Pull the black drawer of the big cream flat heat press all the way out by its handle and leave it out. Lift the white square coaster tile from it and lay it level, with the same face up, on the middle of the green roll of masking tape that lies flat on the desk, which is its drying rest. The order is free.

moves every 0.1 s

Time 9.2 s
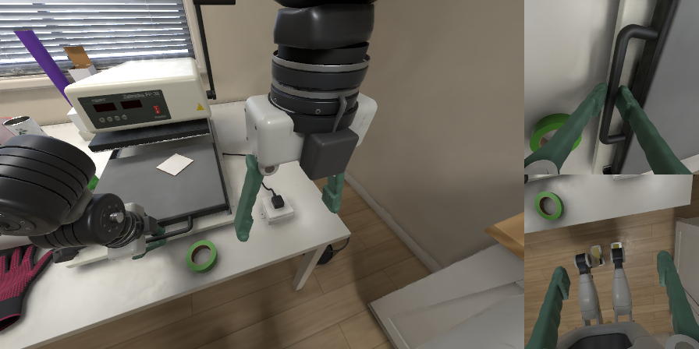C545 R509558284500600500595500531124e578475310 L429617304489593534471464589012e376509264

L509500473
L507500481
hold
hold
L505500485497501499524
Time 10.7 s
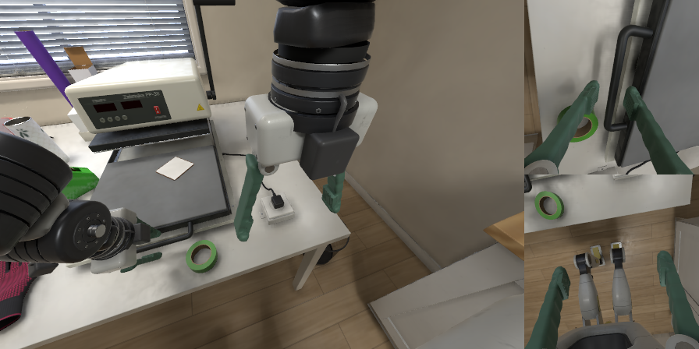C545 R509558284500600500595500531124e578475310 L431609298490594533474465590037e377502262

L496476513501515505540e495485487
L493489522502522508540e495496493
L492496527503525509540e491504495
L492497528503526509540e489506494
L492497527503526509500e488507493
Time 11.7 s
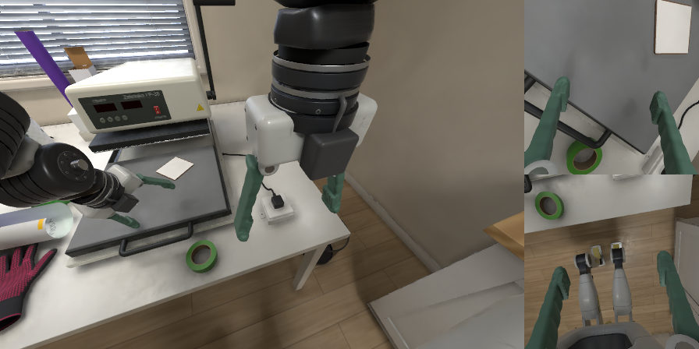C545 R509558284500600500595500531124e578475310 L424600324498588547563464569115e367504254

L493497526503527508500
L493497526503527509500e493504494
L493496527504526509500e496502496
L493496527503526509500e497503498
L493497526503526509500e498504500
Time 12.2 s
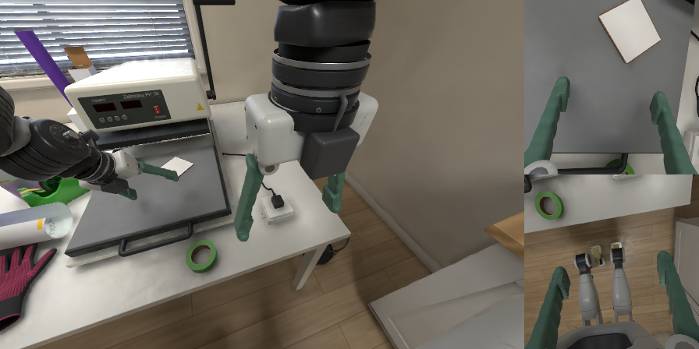C545 R509558284500600500595500531124e578475310 L420598339509586550593475527115e364507251

L493497526503526509500e500503502
L493497525503527509500e503500504
L493497526503527509500e505500506
L493496526503526508500e508498508
L493498524503525508500
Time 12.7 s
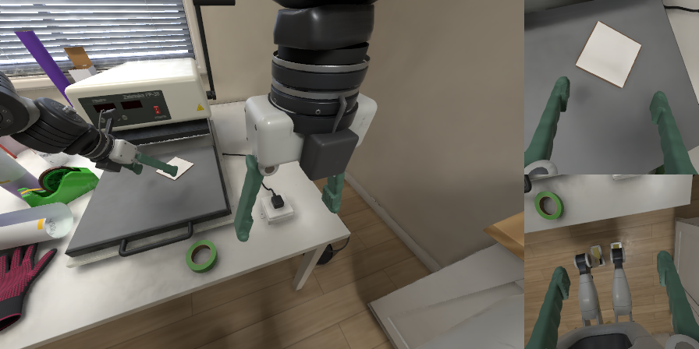C545 R509558284500600500595500531124e578475310 L416597353519586547597491477115e367507255

L495496521503521507500e508503510
L496498515502515506500e505508509
L498499508501508503500
hold
L500500500501500500500
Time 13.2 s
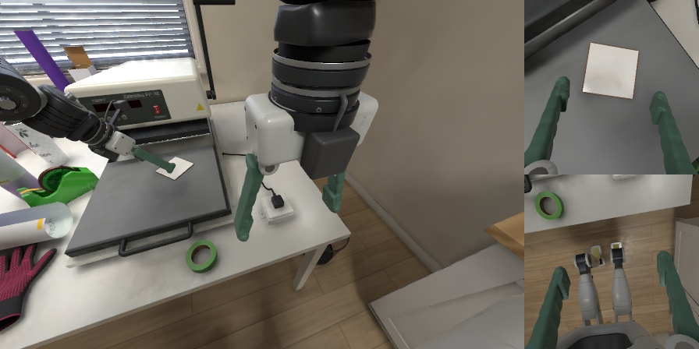C545 R509558284500600500595500531124e578475310 L415595360523587544589500454115e370508258

hold
hold
L502506506
L506513514
L509519519
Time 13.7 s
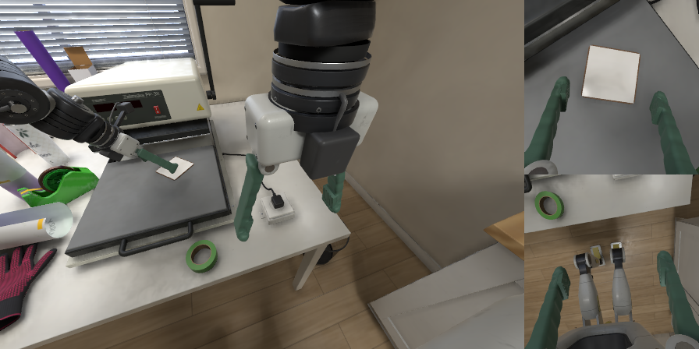C545 R509558284500600500595500531124e578475310 L416598363523587544589500454115e372511261

L510521522
L509520519
L507517515
L504514509
L503511505
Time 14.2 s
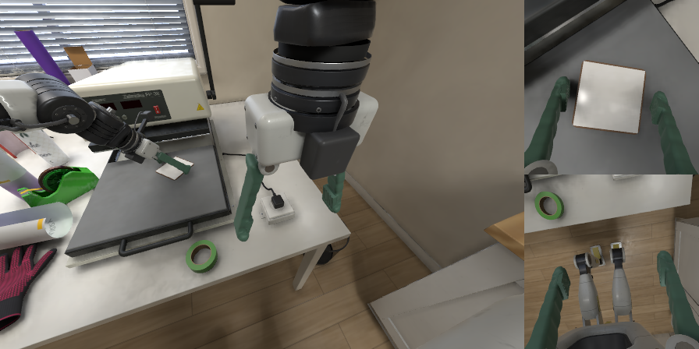C545 R509558284500600500595500531124e578475310 L420608372523587544589500454115e379518269

L501506502
hold
L501505500
L501505500500500500490
L501505500500500500490
L501505500499500500490
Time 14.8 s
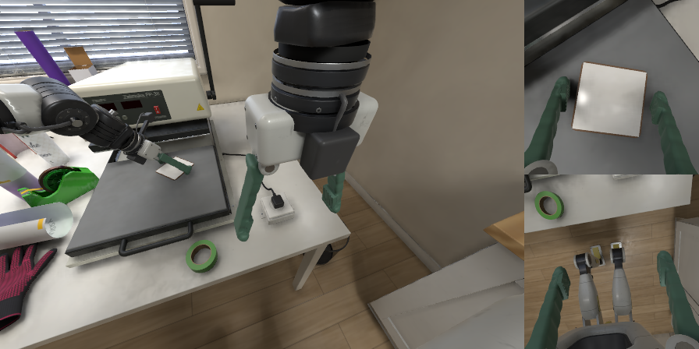C545 R509558284500600500595500531124e578475311 L420609373523586545589500454115e379519270

hold
L501505500500500500490
L501505500500500500490
L501505500500500500490
hold
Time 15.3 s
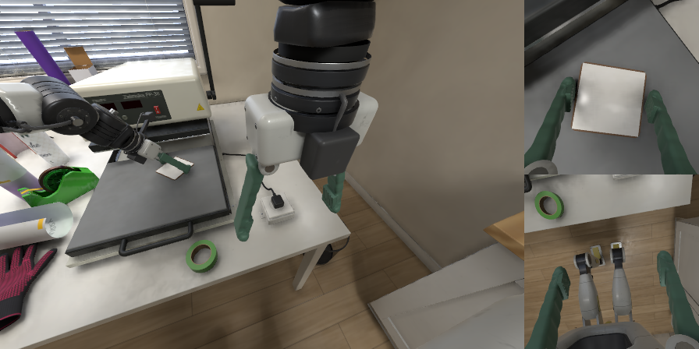C545 R509558284500600500595500531124e578475311 L420608373523586545589500454097e379518270

L500506500499500500496
hold
hold
L500506500500500500500
hold
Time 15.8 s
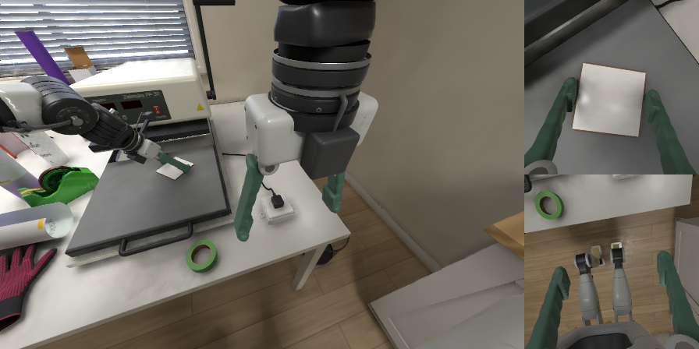C545 R509558284500600500595500531124e578475311 L420608373523586545589500454096e379518270

hold
L504507488494500503500
L508507475488500506500
L513508464484500508500
L514508459482500509494
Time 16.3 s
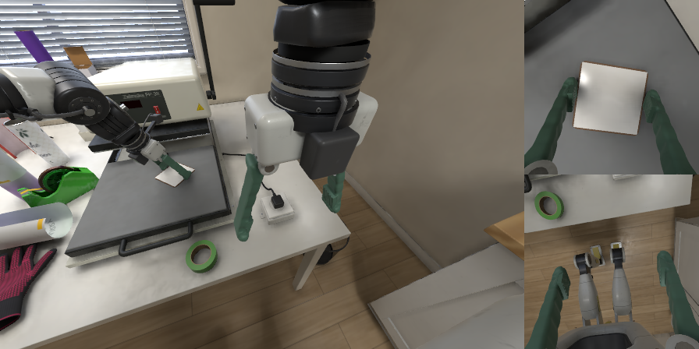C545 R509558284500600500595500531124e578475310 L424609362515594530589500454096e385514272

L511508463484500508500
L508507472488500506500
L504507483492500503500
hold
hold
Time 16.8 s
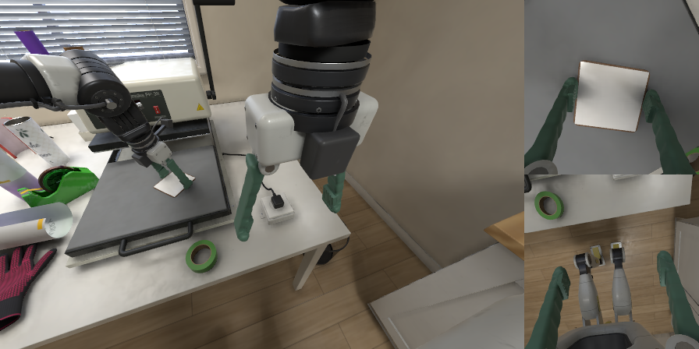C545 R509558284500600500595500531124e578475310 L427609354508598517589501454094e393509276

hold
hold
L500497496
L501488494498498500500
L505480491499491500500e499485494
L510479482500485500500e495484491
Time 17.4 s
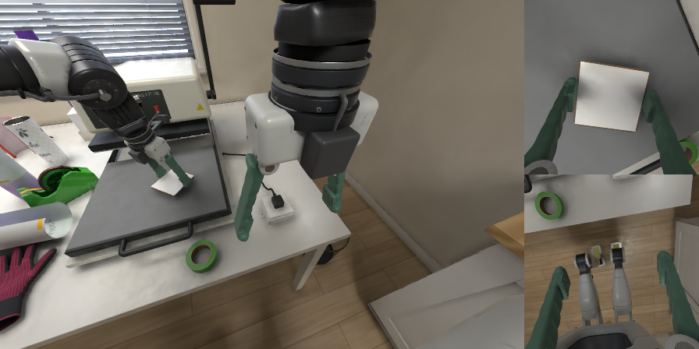C545 R509557284500600500595500531124e578475310 L429603350507598516593500463094e393506274

L518487470500481500500e490489490
L523497460499479500500e490494492
L526501456499478500500e493495494
L526501456499477500500e499497498
L526501456499477500500e504497501
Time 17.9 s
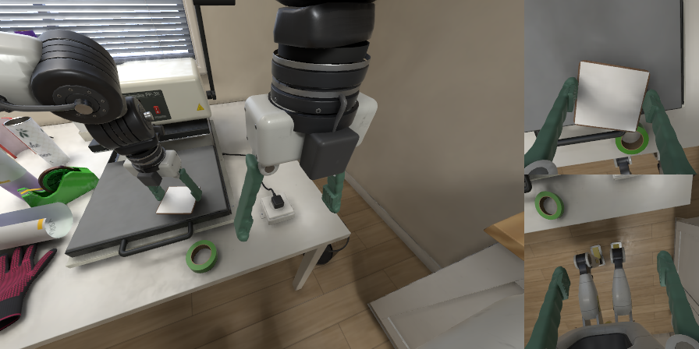C545 R509558284500600500595500531124e578475310 L441602328499598518600500503094e389502270

L527501456499477500500e507496503
L526501456499478500500e513495505
L524501458499479500500e517494506
L520501467499483500500e517489504
L514501477498488500500e516485501
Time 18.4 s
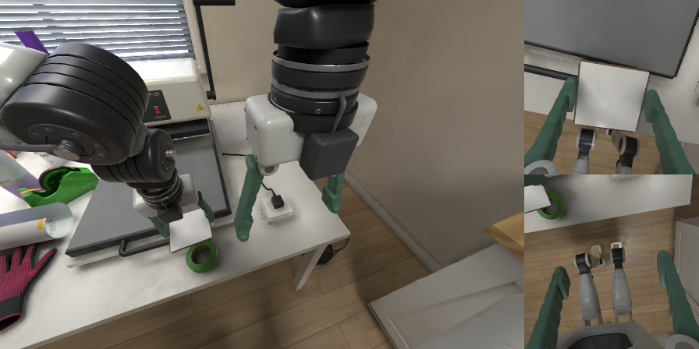C545 R509558284500600500595500531124e578475310 L454602307493598517592500539094e396499272

L507500488498494499500e509490499
L502500497
L500500500500499500500
hold
hold
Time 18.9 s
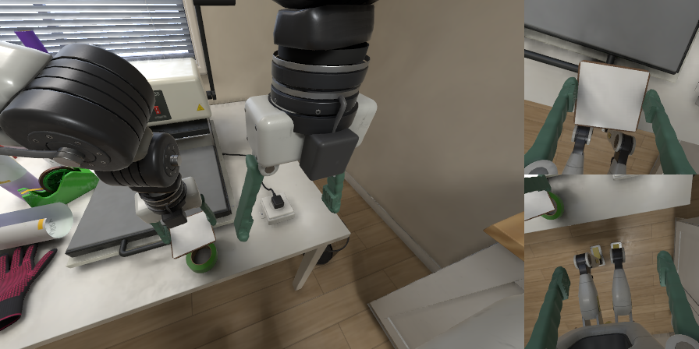C545 R509558284500600500595500531124e578475310 L455602305492598516590500543094e398496272

L507501491500501500500
L513504481
L514512478
L512521481
L508528489
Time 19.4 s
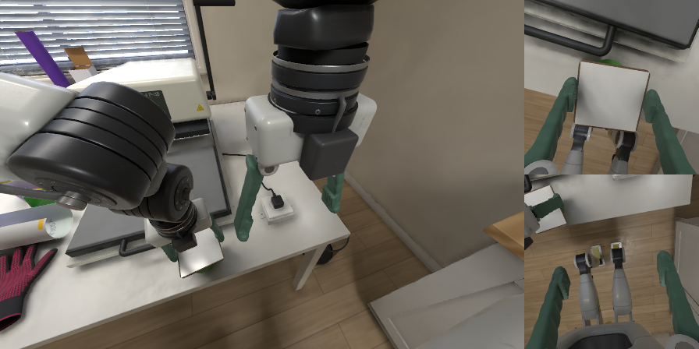C545 R509558284500600500595500531124e577475310 L461609296492598516591500542094e402499275

L502530497e504518510
L498524502
L495516505
L494510507
L492507508
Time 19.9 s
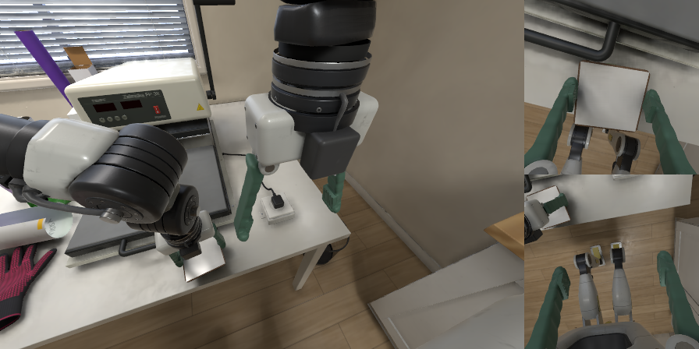C545 R509557284500600500595500531124e578475310 L459619298492598516591500542094e403506279

L494507506
L497508503
L499505501
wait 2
L500501500500500500516
hold
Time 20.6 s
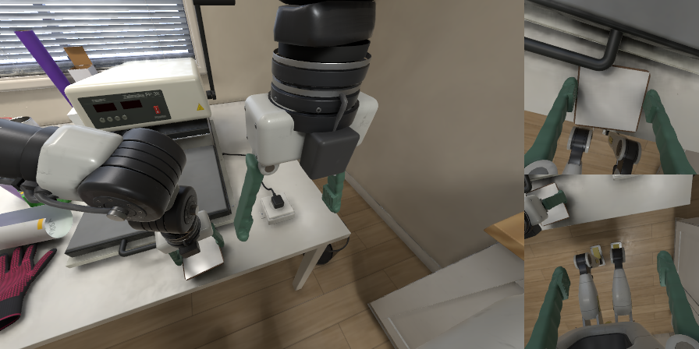C545 R509558284500600500595500531124e578475310 L458621299492598516591500542095e402509279

hold
hold
hold
hold
L500495500
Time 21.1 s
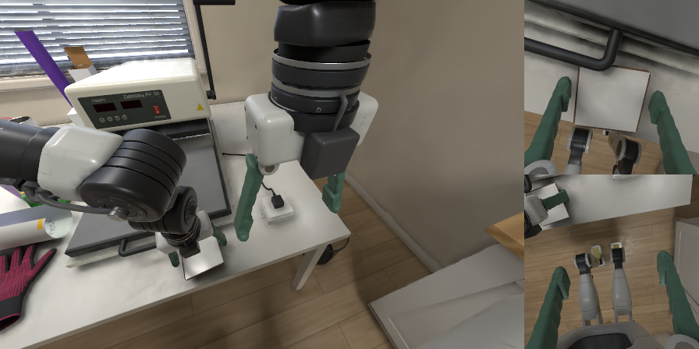C545 R509558284500600500595500531124e578475310 L458622299492598516591500542111e402509279

L500487500
L500477500
L500468500e497475489
L498463496
L494464488
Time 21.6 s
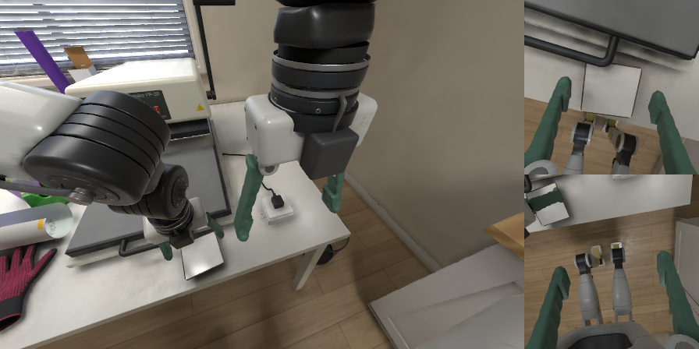C545 R509558284500600500595500531124e578475310 L457608298493598516591500542111e400499274

L492472484
L492482486
L495490491
hold
hold
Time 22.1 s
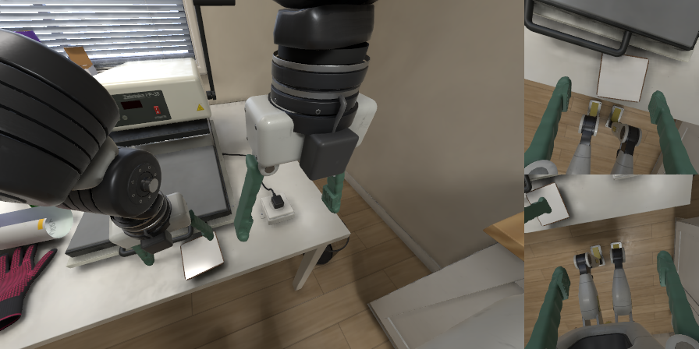C545 R509558284500600500595500531124e578475310 L454599292493598516591500542111e395492269

hold
hold
hold
hold
L500500500
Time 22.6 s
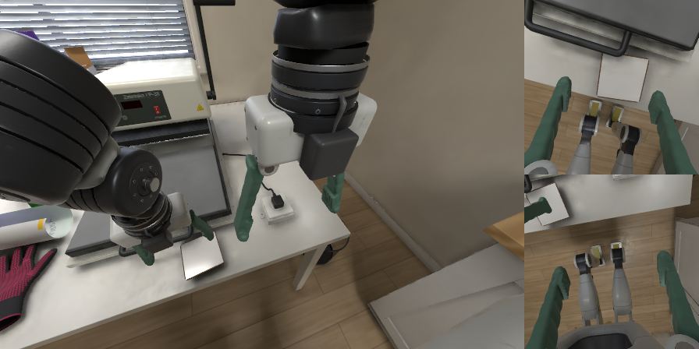C545 R509558284500600500595500531124e578475310 L454599293492598516591500542111e395493269

hold
hold
hold
hold
hold
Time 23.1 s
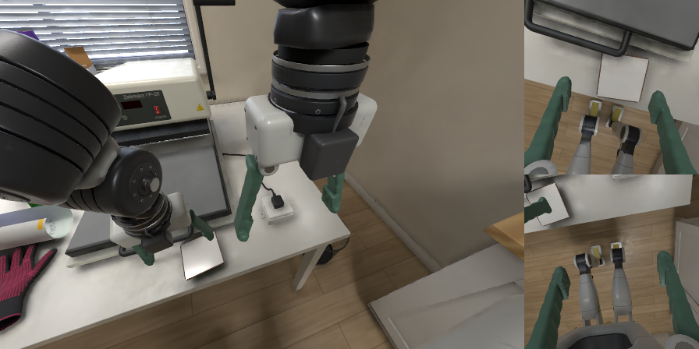C545 R509558284500600500595500531124e578475310 L454599293492598516591500542111e395493269

done
